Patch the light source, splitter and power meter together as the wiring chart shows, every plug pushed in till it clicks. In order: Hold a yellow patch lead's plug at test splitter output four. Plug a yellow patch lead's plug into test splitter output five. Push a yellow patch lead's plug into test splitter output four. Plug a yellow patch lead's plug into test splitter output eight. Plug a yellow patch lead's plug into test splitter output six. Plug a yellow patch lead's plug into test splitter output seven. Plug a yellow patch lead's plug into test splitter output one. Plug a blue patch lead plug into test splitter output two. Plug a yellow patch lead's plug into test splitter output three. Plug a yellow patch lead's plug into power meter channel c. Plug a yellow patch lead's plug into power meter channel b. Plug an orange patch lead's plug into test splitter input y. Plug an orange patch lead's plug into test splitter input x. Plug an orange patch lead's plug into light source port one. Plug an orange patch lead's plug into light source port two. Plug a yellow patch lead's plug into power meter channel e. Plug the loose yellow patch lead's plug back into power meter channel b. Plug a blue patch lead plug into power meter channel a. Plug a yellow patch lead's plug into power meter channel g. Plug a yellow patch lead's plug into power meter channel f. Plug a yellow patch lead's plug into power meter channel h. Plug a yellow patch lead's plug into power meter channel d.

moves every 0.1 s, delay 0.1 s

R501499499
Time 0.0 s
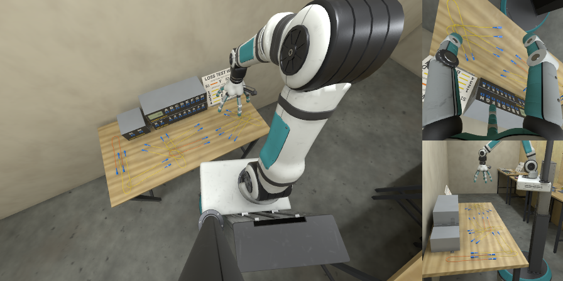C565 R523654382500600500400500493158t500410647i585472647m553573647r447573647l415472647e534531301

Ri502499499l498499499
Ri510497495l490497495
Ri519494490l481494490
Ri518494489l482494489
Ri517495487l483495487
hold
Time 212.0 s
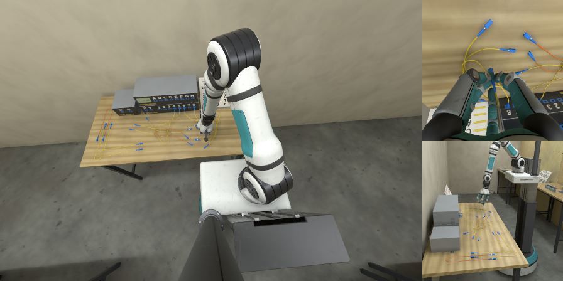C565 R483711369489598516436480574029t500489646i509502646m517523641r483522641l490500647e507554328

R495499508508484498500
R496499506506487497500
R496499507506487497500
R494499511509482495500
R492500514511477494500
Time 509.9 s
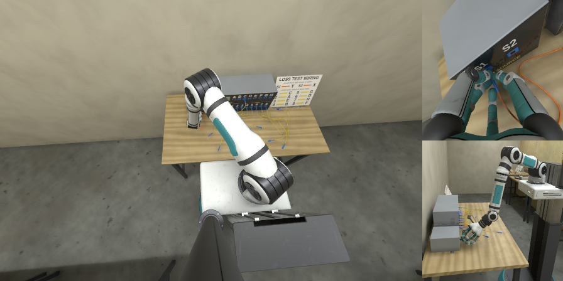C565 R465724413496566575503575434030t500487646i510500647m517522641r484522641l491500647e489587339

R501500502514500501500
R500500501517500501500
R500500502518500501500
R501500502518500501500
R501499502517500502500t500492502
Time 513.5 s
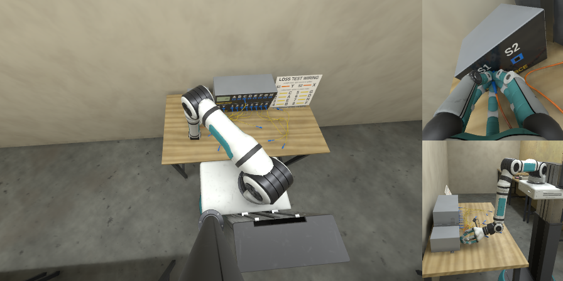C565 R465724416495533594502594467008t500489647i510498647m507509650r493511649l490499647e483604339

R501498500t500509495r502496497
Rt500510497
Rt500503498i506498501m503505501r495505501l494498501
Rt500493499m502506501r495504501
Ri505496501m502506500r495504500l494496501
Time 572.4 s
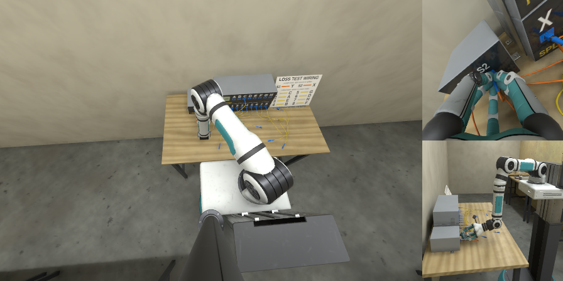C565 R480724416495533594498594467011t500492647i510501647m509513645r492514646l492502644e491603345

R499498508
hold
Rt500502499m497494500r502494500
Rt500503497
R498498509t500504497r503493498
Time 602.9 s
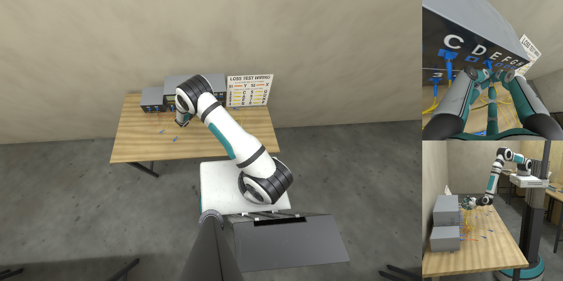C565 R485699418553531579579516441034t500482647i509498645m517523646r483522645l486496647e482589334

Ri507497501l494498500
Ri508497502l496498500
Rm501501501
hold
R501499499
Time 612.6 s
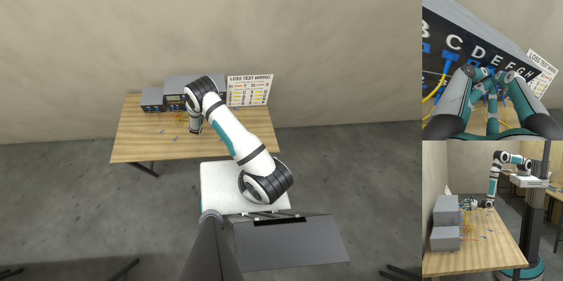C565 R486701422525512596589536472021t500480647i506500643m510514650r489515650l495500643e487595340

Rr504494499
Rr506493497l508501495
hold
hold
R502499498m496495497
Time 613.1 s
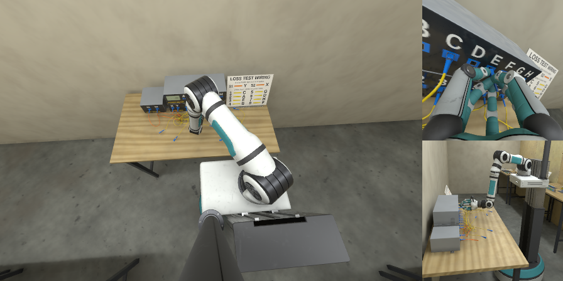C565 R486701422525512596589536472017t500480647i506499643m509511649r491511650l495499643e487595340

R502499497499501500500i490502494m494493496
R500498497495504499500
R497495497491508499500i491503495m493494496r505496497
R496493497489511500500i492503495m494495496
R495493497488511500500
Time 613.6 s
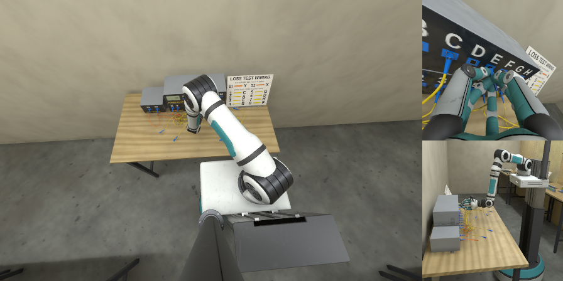C565 R486700421533521592587532462015t500480647i506498643m508509649r491510650l495498643e485590337

R495493498488511500500
R495494498489510500500
R497496498493506501500
hold
hold
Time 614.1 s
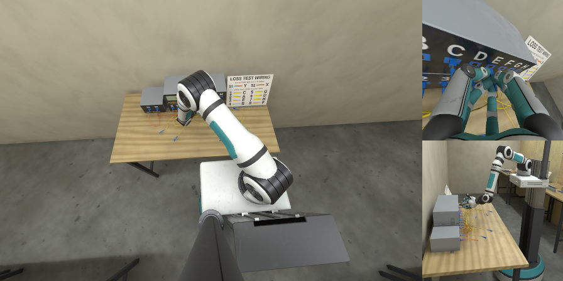C565 R483699420546536581580524444015t500480647i506498644m508509648r491510650l495498643e484585334

hold
R501498500
hold
Rt500508501
hold
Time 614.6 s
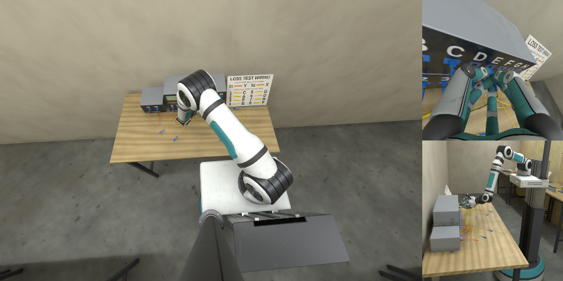C565 R483698420546536581579524444014t500480647i506498644m508509648r491510650l495498643e485584334

Rt500509499
Rt500507498
hold
hold
hold
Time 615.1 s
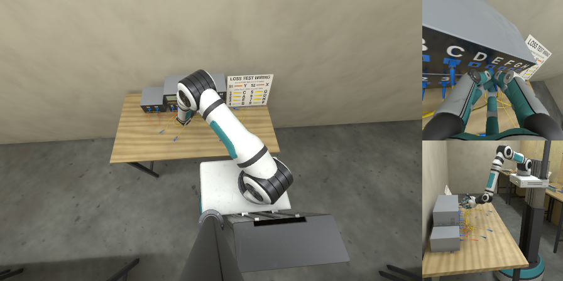C565 R483698420546536581579524444010t500488648i506499643m508509649r491510650l494499643e484584334

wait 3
R502499500502503505500
R503500501504506510500
R503500501503505507500
R502499501
R501498502
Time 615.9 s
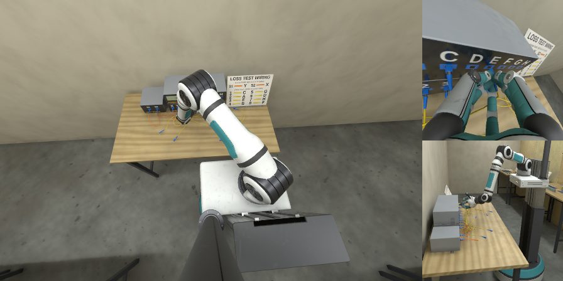C565 R484699421548537580573533440010t500488648i506499643m508509649r491510650l494499643e485585335

R501498503
R501499503
R501499502
R501499501
R501499501
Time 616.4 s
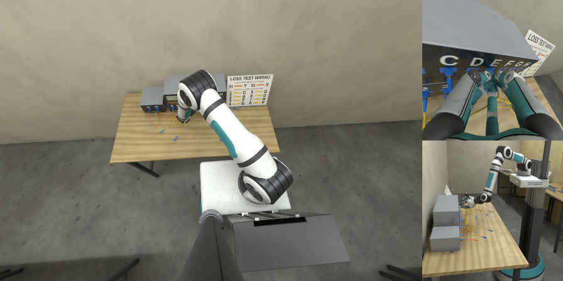C565 R484699422548537579573533440010t500488648i506499643m508510649r491511650l494499643e485585335

hold
hold
R502499500504494501500
R503499500507488502500
R503499500508486502500
R503499500508485502500
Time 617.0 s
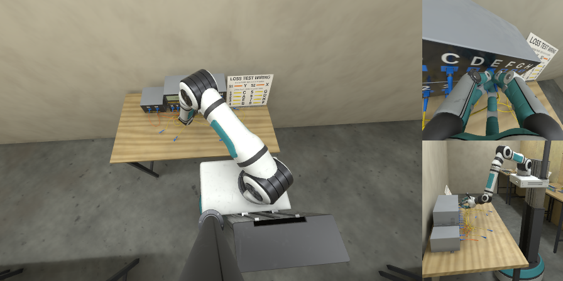C565 R484699423541534585577537448010t500488648i506499643m508510649r491511650l494499643e486585336

R502500500508485502500
R502500501508486502500
R502499501506491502500
hold
hold
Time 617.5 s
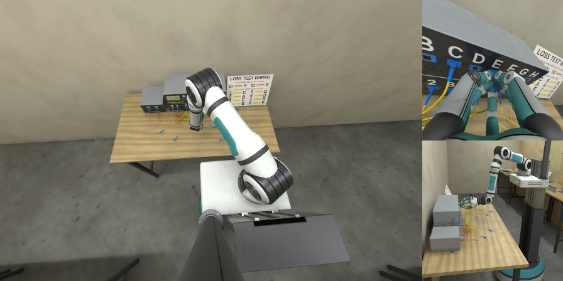C565 R484699423519523595585544472010t500488648i506499643m508510649r491511650l494499643e489587340

R500498503
R500498505
R500499506
R500499506
R500498507
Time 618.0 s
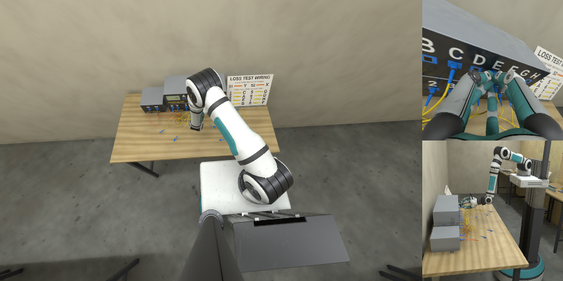C565 R484699424518523596585545473010t500488648i506500643m508510649r491511650l495500643e490587340

R500498508
hold
Rl511501494
Rl512500493
Rm494492495l512499492
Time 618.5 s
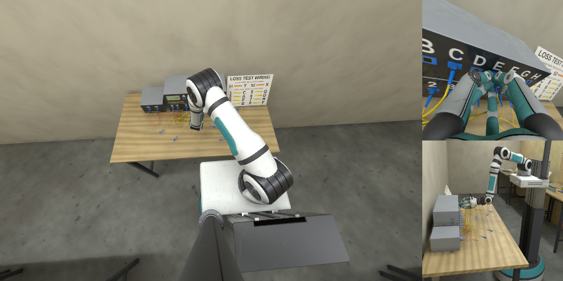C565 R484699425518523596585544473011t500489648i506500643m508511649r491511650l495500642e490587341

R500498507r504495497l513499492
R500498508l507501496
R499498509l510501495
Rl509501495
Rt500505498l508501496
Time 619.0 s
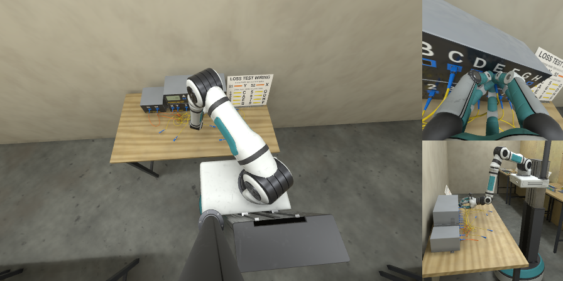C565 R483699426518523596585545473010t500489647i506500643m508511649r491511650l496500642e490587341

Rt500507498l507501496
Rt500509497
R501499505t500511496l507500496
R501499503
R502499500t500500499
R502499498t500500498
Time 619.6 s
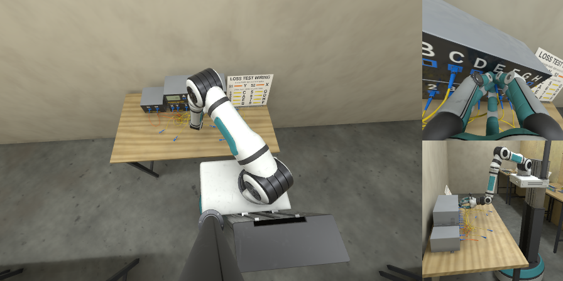C565 R483699426518522596585545473009t500492648i507501643m508512649r491512650l495502642e490587341

R502499496
hold
hold
Rt500494499i506496502m504505500r496505500l492496504
Rt500493499i505496501l494497501
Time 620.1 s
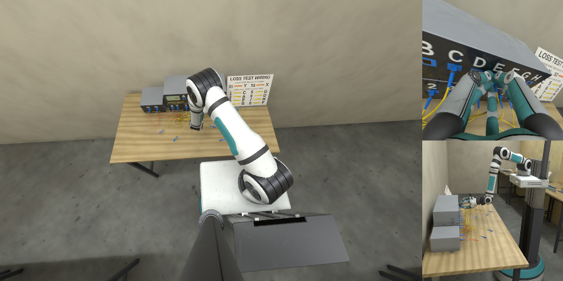C565 R484699424518522596585545473010t500488648i507500644m508511649r491511650l495500642e490587340

Ri506497501m503505500r497506500
Ri506498501m503506500r497506500l493498501
Ri507498501m503506500r497506500l492497502
Ri508497502m504505500r497505500l491497503
Rm504505500r497505500l493497502
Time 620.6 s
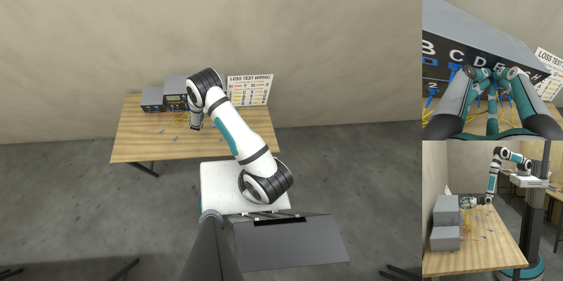C565 R484699424518522596585545473026t500481647i515495645m513518648r486518650l486496645e490587340

Rm504505499r496505499
Rm504505499r496505499
Ri501500500m504505499r496505499l499500500
Rm504506499r497505499
Rm504506500r497505499
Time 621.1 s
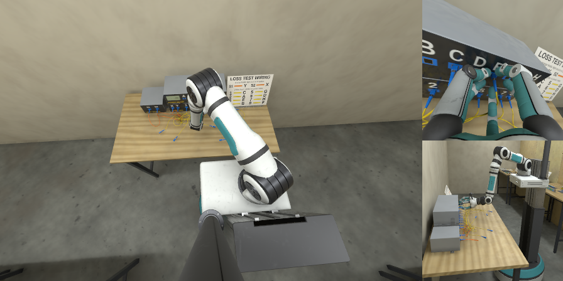C565 R484699424518523596585545473037t500481647i520493647m519525647r482524648l479493647e490587340

Rm503505500r496506499
R502499496500501501500
R502498487500501503500r497504500
R502498479500500505500r498503500
R503497475500499507500
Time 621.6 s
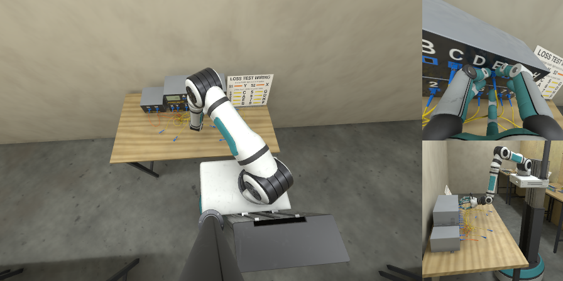C565 R484699422518523596584546473046t500481647i521493647m523531647r478529646l479493646e489586339

R503497475500500507500
R503498476499500507500
R502497477499501508500
R502494479497502511500
R503493481495504514500
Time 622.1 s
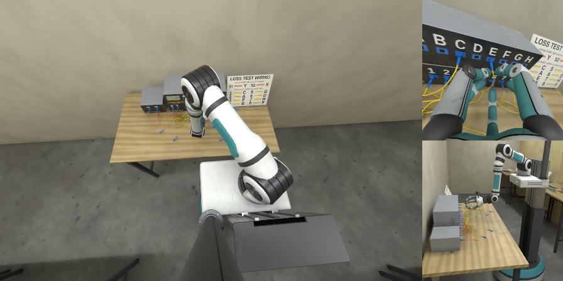C565 R485698409515526595577557472048t500481647i521493647m523531647r477531646l479493646e487581335

R504492483494504516500
R503492483494504517500
R503492483495504516500
R503494485495504514500
R502496491497502508500
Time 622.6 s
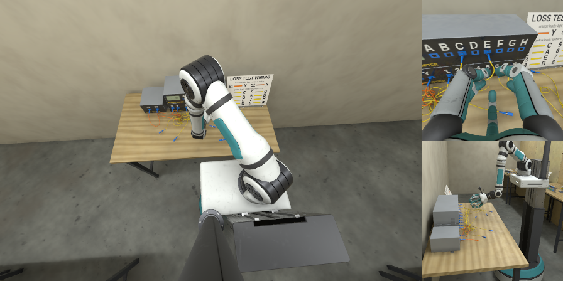C565 R486695399512539591556573461048t500481647i521493647m523531647r477531646l479493646e489569329

hold
hold
R495495489497497499500t500496500i512496504m503504499r497504499l488496504
R490491476493493497500t500479495i573476496m501501495r499501495l427476496
R485487468487487496500t500483490i590471481m498497491r502498491l411471482
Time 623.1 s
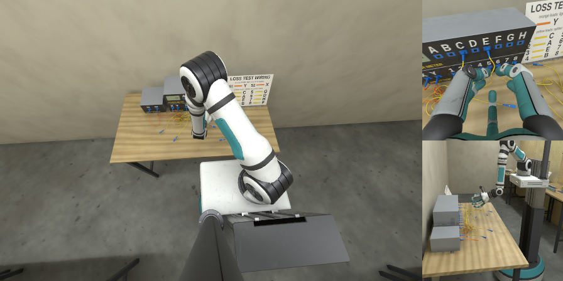C565 R485694395509544589551575458050t500480647i523493648m523532647r477532646l476492647e490565327

R481486466482483494500t500493488m495494489r505494489
R475488469480481494500t500504490i533489480m495492491r506493491
R467493474481479494500t500508495m494492495r506492495
R460498481482478494500t500506498m494491498r506491498l497499497
R456500487483477495500m496495499r503495499
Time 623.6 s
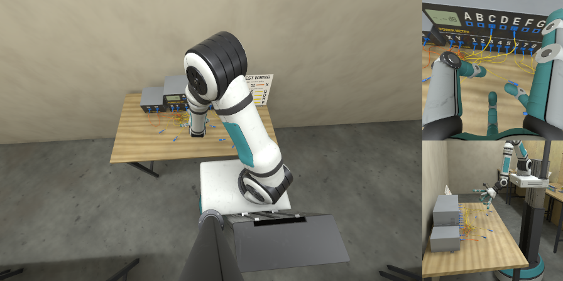C565 R471689379490569572571555457044t500470633i613463629m518524634r482525633l389464630e497548314

R456501491484475495500t500503500m497495500r503496500
R457502492485475495500t500505500m497497500r503496500
R458502492486475495500t500506500
R458502492487474496500t500504498i499500501m498497498r502498498
R459501493488474496500t500501500i499500500m500499500r501499500
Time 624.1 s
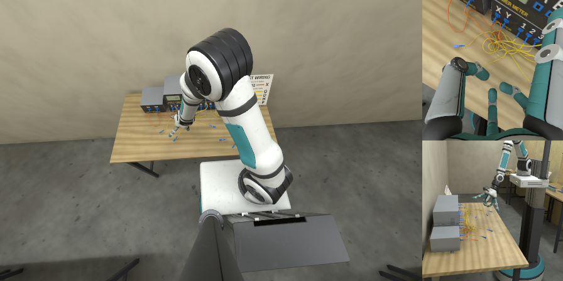C565 R447691373473587540591537480027t500478633i613463629m512517633r488517633l390464631e498546312

R461501494489475496500t500501500l497499497
R461501494490475497500i501500499r500500501
R460502493491473497500i502500498
R460506496491472497500
R461512500491473497500i504499496
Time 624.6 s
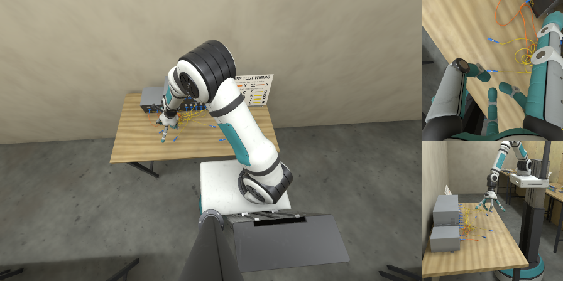C565 R425693368469595508594530520024t500480632i610464632m512516633r489516633l389464631e491555317

R466520505492474498500i502499498
R470525510493475498500
R477525512495482499500i503499498
R483522510499492501500i504499496
R490514506501498502500
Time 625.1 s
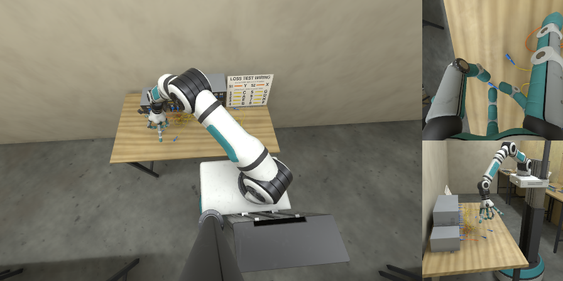C565 R408704371477595481578530555024t500480632i610464632m512516633r489516633l389464631e480580327

hold
hold
hold
hold
B502500500
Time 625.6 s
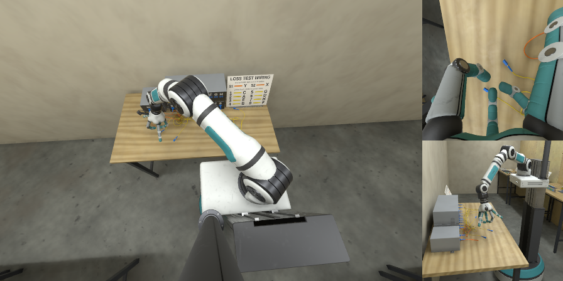C565 R405708372476595481576531557024t500480632i613463629m512516633r489516633l389464631e478585329

B508502500
B517504500
B522505500
B518504501
hold
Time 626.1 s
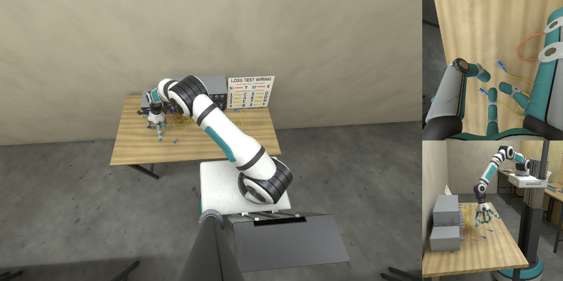C565 R404708373475595482576531557024t500480632i613463629m512516633r489516633l389464631e478585329

hold
hold
hold
hold
hold
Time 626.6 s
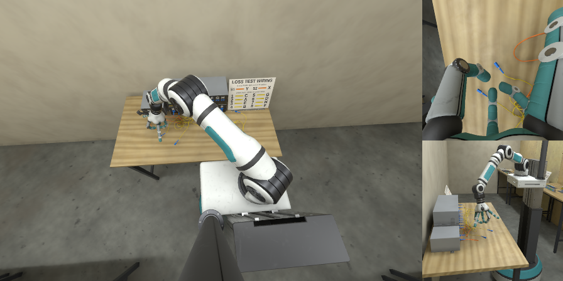C565 R404708373475595482576531557024t500480632i613463629m512516633r489516633l389464631e478584329

hold
hold
R502515499
R502532500500499500500
R503540501
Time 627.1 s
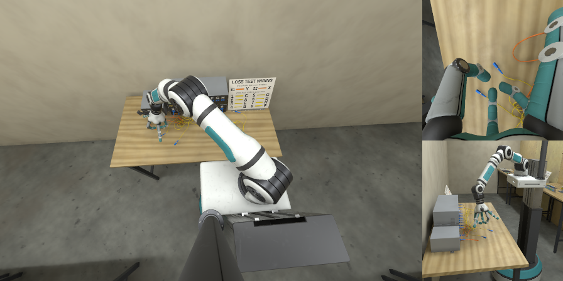C565 R404710373475595482576531557024t500480632i613463629m512516633r489516633l389464631e478587329

R503536502
R503522500
hold
R501498499501499501500
hold
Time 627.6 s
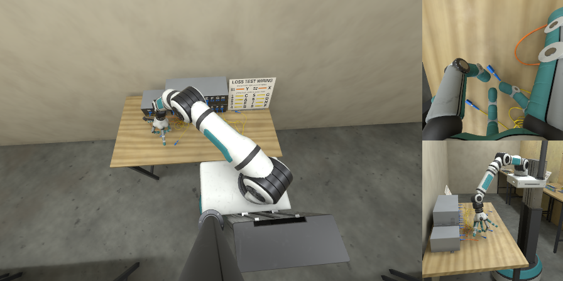C565 R405725373476595481576531557024t500480632i613463629m512516633r489516633l389464631e476598331

hold
R501507499500498500500
R502516498500496500500
R502521498500495500500
R502519498500496500500
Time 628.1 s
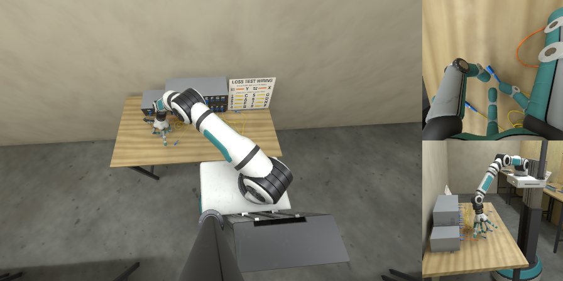C565 R405729373476595480574531560024t500480632i613463629m512516633r489516633l389464631e476602332

R502515498500498500500
R502509498
R501504499
hold
Rm500501500
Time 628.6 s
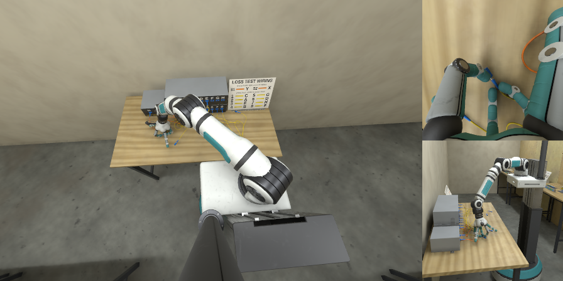C565 R406736373477595480571531563023t500480632i613463629m512515633r488516633l389464631e475608332

hold
Rr500501500
Rt500502500m499498500r502498500
Rt500505500m497497500r503497500
hold
